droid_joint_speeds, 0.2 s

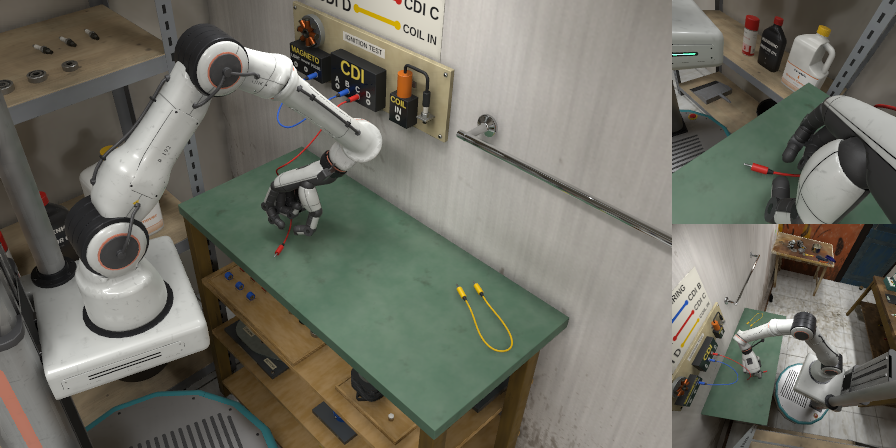R joints -11 37 100 1 91 -151, 450 157 42, -24 -16 -96, -58 81 1, 10, tips 24 44 155, 25 89 157, 9 62 106, -14 57 94, -31 55 85. Torso joints 491. Base. Camera 67 -999 1049, 31 71 -63, 91 -41 -2

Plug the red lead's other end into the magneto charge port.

[0.00, 0.00, 0.00, 0.00, 0.00, 0.00, 0.92, 0.000, 0.000, 0.000, 0.000, 0.000, 0.000, 0.000, 0.000, 0.000, 0.000, 0.000, 0.000, 0.000, 0.000, 0.000, 0.000, 0.000, 0.000, 0.00]
